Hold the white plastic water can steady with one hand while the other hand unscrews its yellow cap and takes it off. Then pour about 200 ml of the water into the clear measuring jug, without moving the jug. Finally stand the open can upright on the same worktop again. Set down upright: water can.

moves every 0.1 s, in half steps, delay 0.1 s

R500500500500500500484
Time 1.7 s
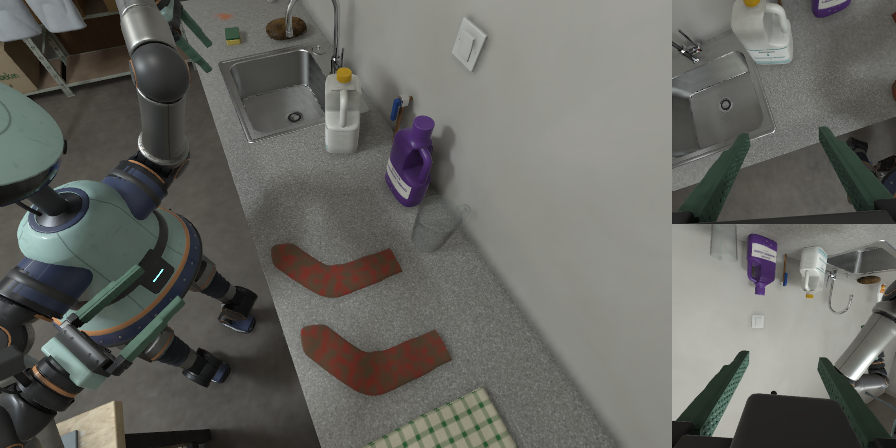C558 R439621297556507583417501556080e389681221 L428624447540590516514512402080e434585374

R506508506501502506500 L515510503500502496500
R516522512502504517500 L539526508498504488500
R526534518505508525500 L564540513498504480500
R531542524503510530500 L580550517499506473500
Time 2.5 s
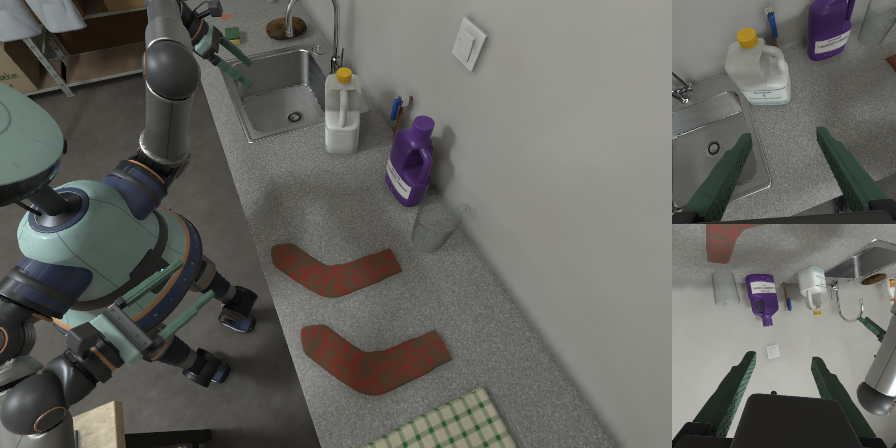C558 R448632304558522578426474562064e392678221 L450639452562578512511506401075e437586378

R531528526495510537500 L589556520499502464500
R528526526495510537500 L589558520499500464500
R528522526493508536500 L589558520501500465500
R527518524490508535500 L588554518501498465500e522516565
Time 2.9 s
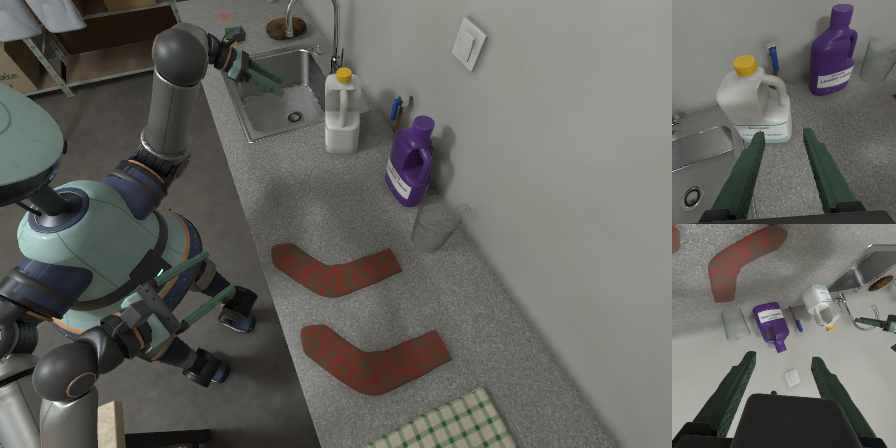C558 R455640310554542573443455569064e401670224 L472653456582557510511502401044e439586387

R523512521490508531500 L589552517502498467500e545534564
R520508519492508527500 L590554519502498467500e547542568
R511504512494506517500 L580548517503496469500e532538567
R503502505497502506500 L567536513504496475500e520530557
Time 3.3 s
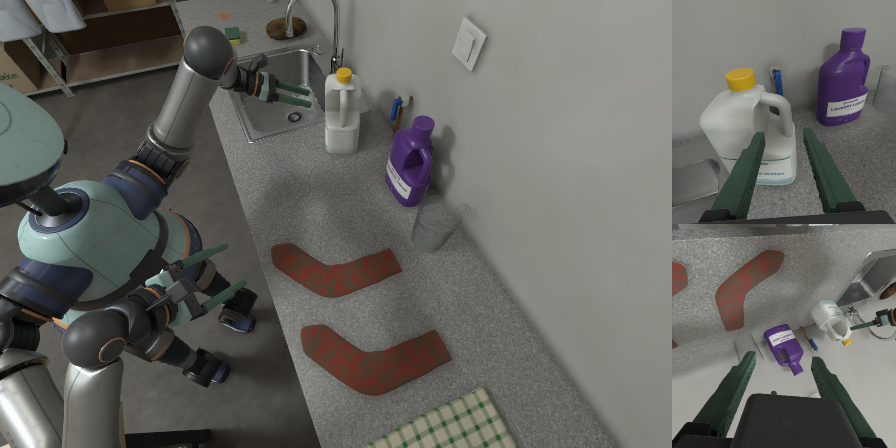C558 R460642314547557567456449574064e411660230 L488664459592538512513500401044e446592401

L543520508503498485500
L520510503
L504502500501500497500
hold
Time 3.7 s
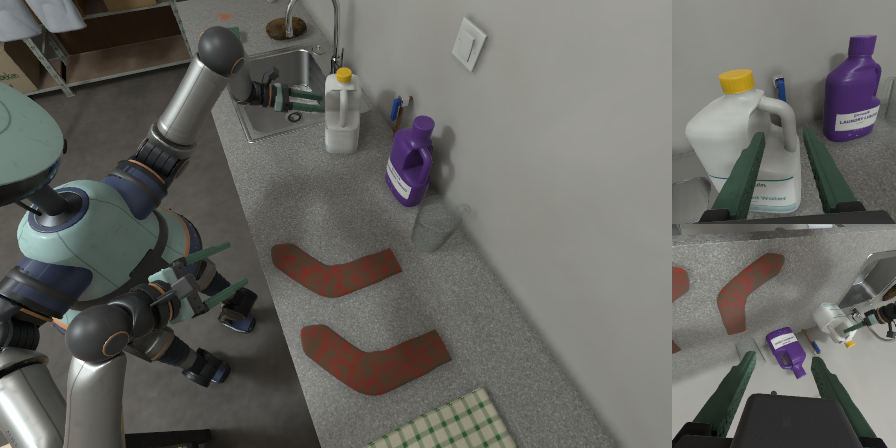C558 R460642315546559566458449575064e412658231 L498669461595526514515500401044e449597410

hold
L512508500
L530522500
L550532500
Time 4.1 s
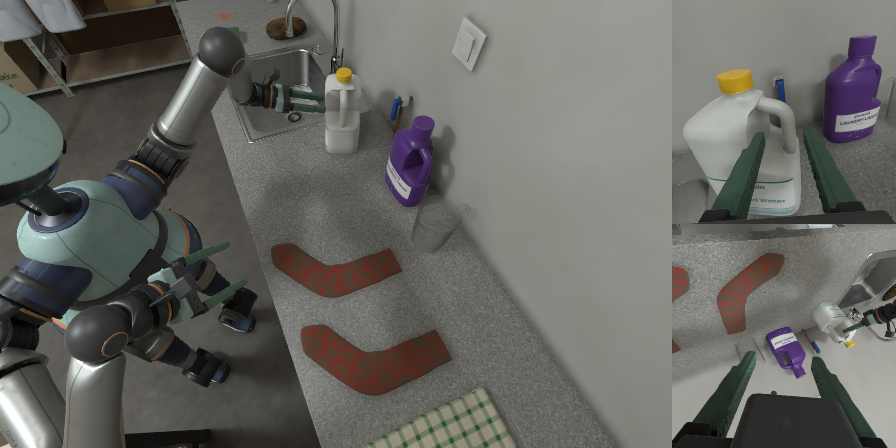C558 R460642315546559566458449575064e412658231 L500670461596526514515500401044e450597410

L564534501
L569530505e519524510
L570524507500500500490e515522510
L559516508
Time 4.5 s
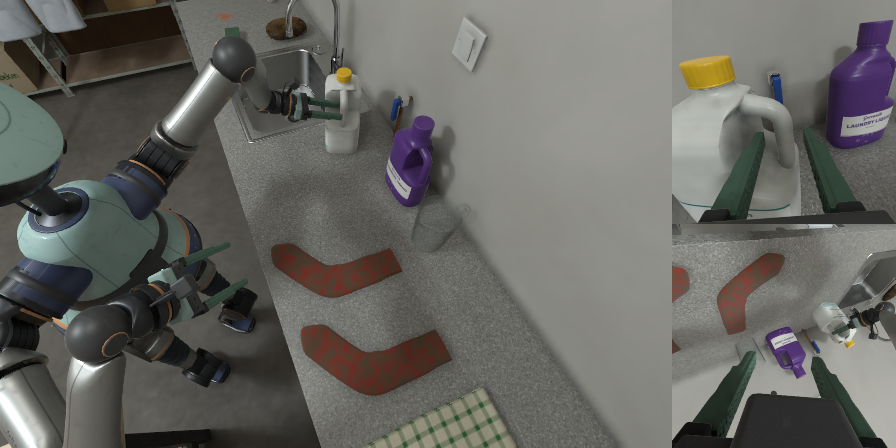C558 R460642315546559566458449575064e412658231 L514677462596526514515500401043e454603412

L545512507
L532508505
L525506504
L517504502
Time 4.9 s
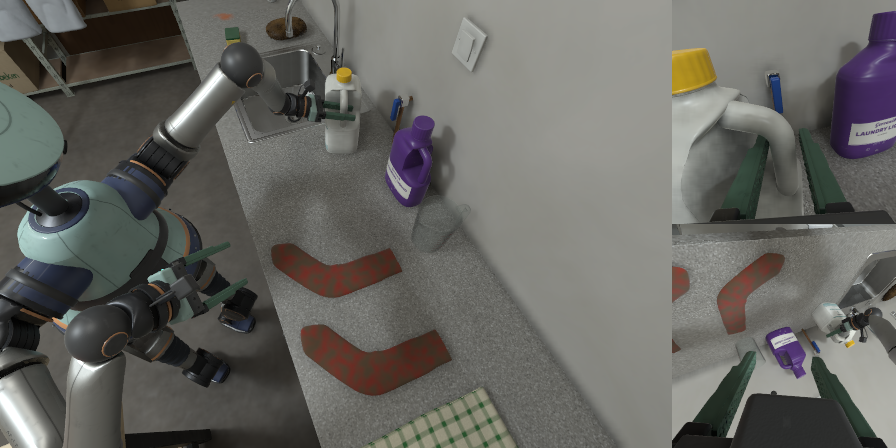C558 R460642315546559566458449575064e412658231 L523680463596526514514500401034e457606413

hold
hold
L498498501500500500466
hold
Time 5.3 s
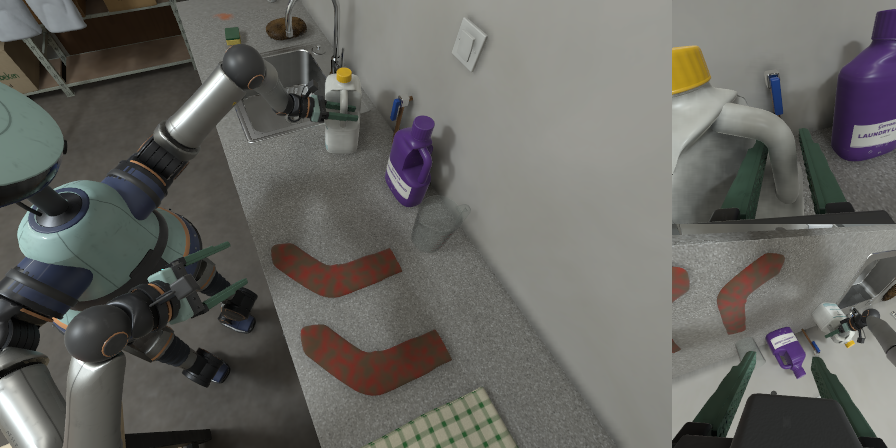C558 R460642315546559566458449575064e412658231 L525680464596526514515500401034e458607413

L500500500
hold
hold
hold
R506500506498502508500 L497478495500502500500
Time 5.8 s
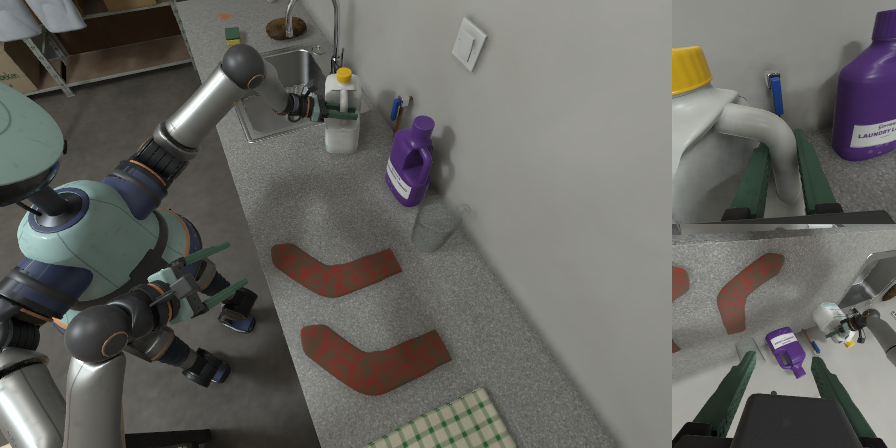C558 R460642315546559566458449575064e412658231 L524680464596526514515500401024e458607413

R511502512495506519500 L491458489500506500500e481470486
R516500516489508526500 L480448468502518499500e474464487
R517498518486510528500 L460454444504530500500e476470490
R518496520484510529500 L453468432503536501500e479476491
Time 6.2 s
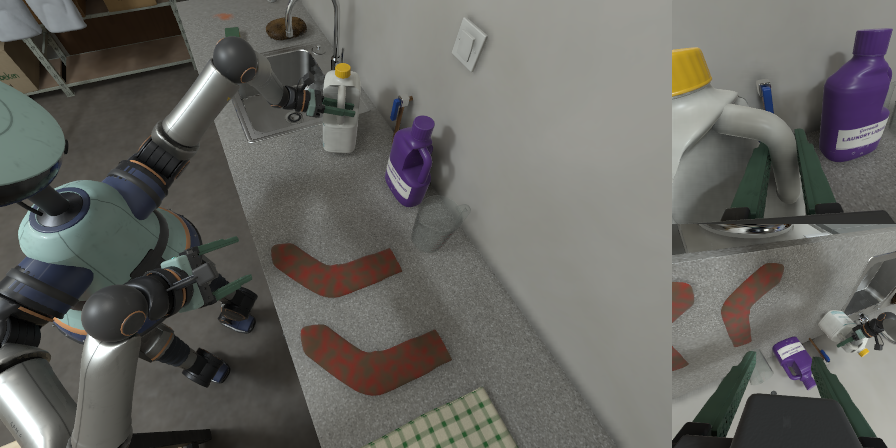C558 R463642317541567562467447578064e416653235 L522674460596527507508497400024e454603412

R518494520482512530500 L454474429504538503500e482480492
R515492519482512530500 L452478426504540503500
R514488517481512529500 L449478425503540501500
R513486516481514529500 L448480423503540501500
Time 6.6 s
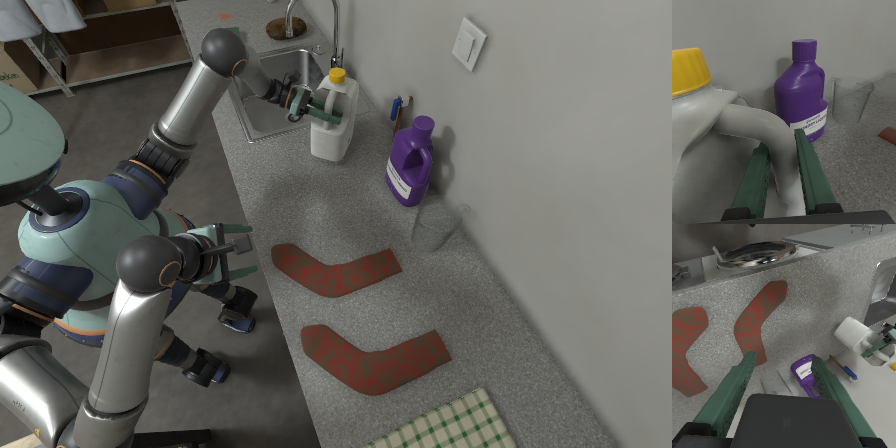C558 R467641322526584548488453588064e423640246 L511669443593529477478495403024e450598410

R513486516481516527500e505428563 L450482422504540503500
R511484517480516525500e495420565 L449482421505540502500
R510480515479516523500e492426577 L449482421504540500500
R510478515480516522500e492436589 L451484420504540500500
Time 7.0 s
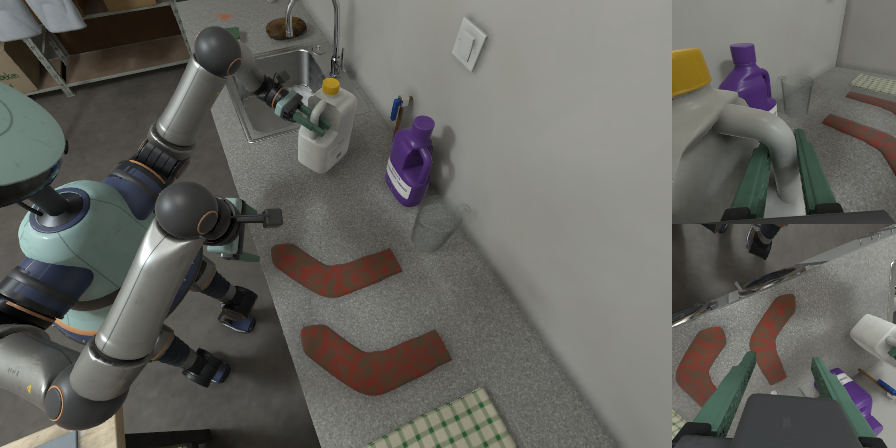C558 R470637326512594533506467594064e424624261 L500666427582531451451493413024e448596407

R510480515482516521500e488448594 L452486421504540500500
R508484510484512516500e487460587 L450488418504540500500
R504488507489516513500e484476570 L449490416504540500500
R503492501495546512500e485478538 L448492414504540500500e478480476
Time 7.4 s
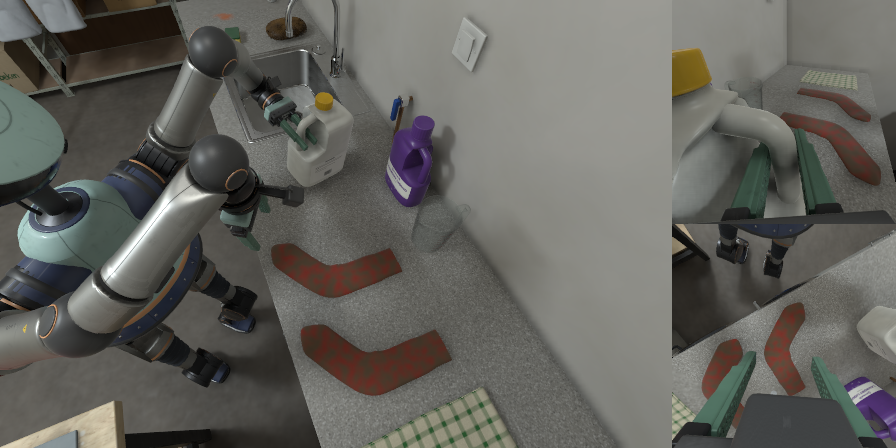C558 R471634329501598521518480596064e422613280 L491664412566532433431492428024e447593403

R501496497499580514500e487484509 L453492419504538500500e465474483
R499498498500594516500 L453492419506538499500e473478472
R500500500501598518500 L452494417506540499500
R501502497501598518500 L454496416506538499500
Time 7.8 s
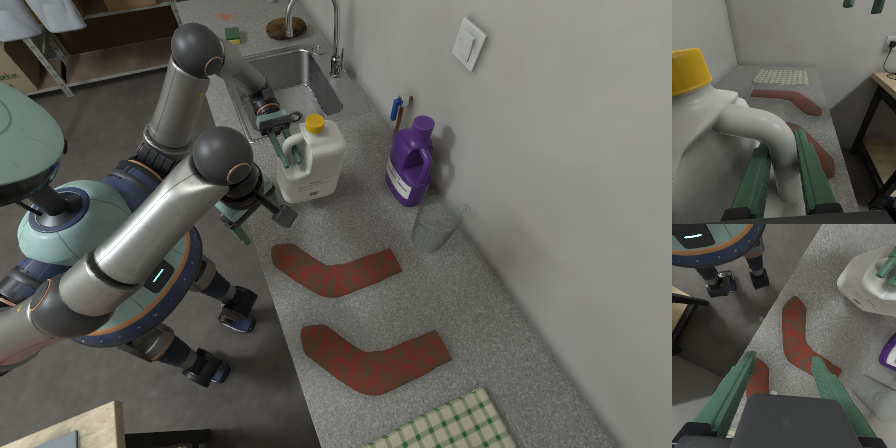C558 R472633329499598518564486575064e420609285 L480663394543534417413491451024e443589397

R499500498498598517500 L455496415505538497500
R497498499498600517500 L454498413505538497500
R498500501501598518500 L455500415505538497500
R499500498501600518500 L456500412505538497500
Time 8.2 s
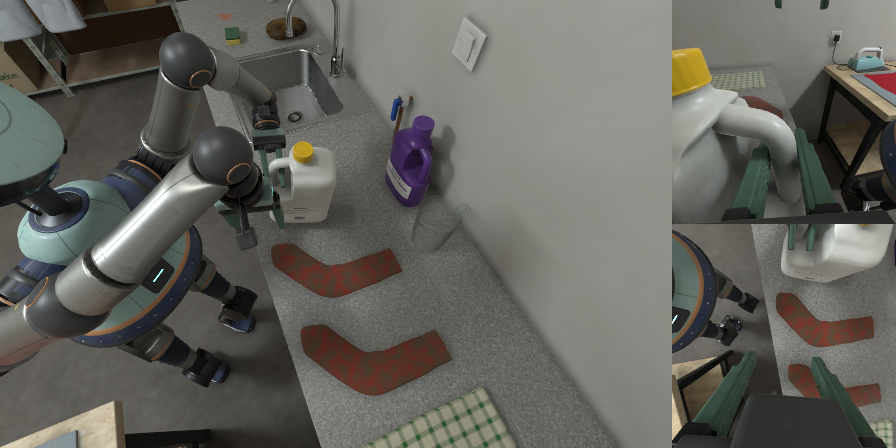C558 R472633329500598518600500504064e419608285 L469663373513537408402490482024e441588387

R499500498500592516500 L459500409504538495500
R499500498500558512500 L459502409506538494500
R498500501500522504500 L461504409506536494500
L466504414504534495500
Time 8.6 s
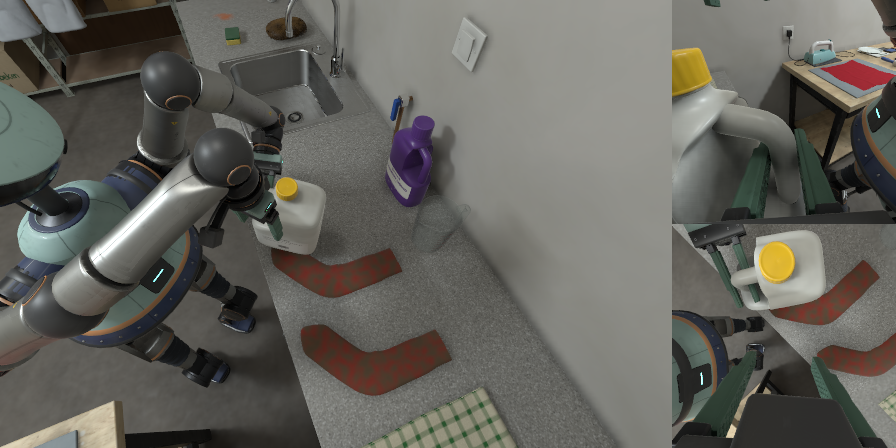C558 R472633329499598519587510453064e419608285 L460664353486539409401491511024e437588373

L470504416504534495500e471504452
L476502431502528495500e474506457
L485500451501518493500e480516447
L493498474e487514459
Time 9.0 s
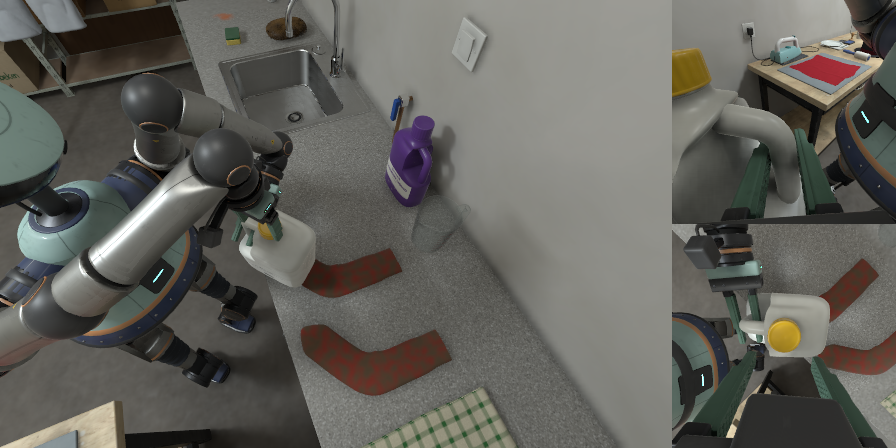C558 R472633329499598519587510452064e419608285 L453666336466541415406491534024e433589361

Le491506484
R500500500
hold
L503496501499500494500
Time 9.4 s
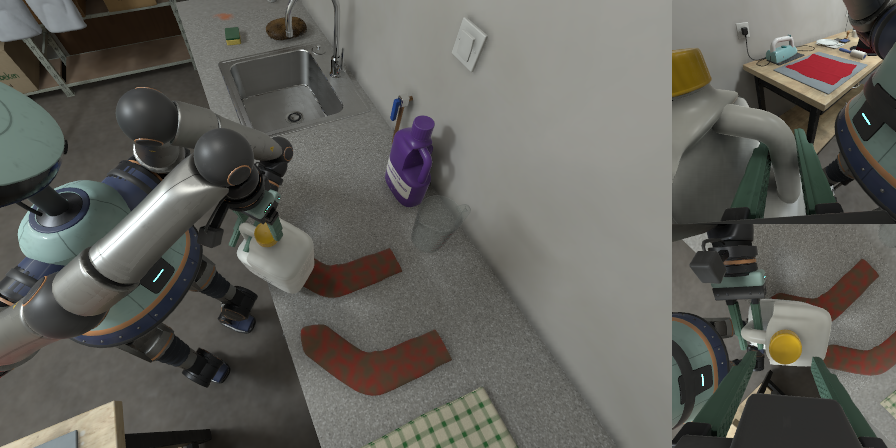C558 R472633329499598519587510452064e419608285 L452666334465541416407491535024e431592355

hold
R499510503501502502500e497496495
R499532507501508506500e498502485 L500496500502500495500
R499544507501510506500e504504477
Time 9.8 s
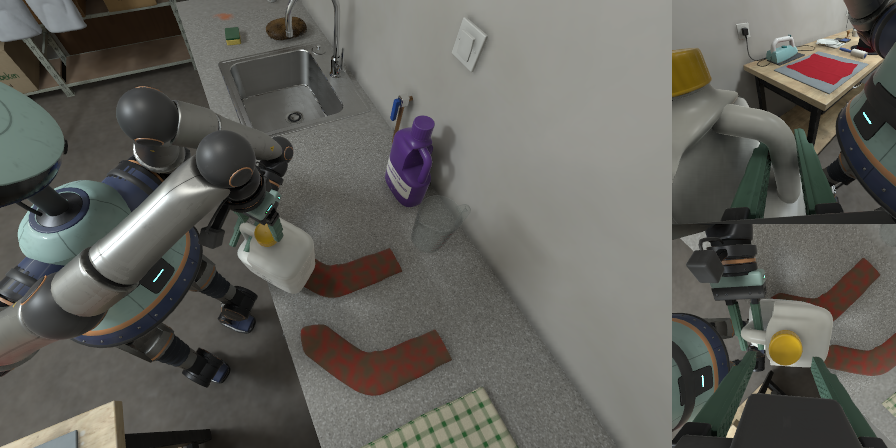C558 R472635330499598519587511451064e418607285 L453666334465541416407492535024e431592355

R499542507 L500496500
R498530505
R498524505
R497516504
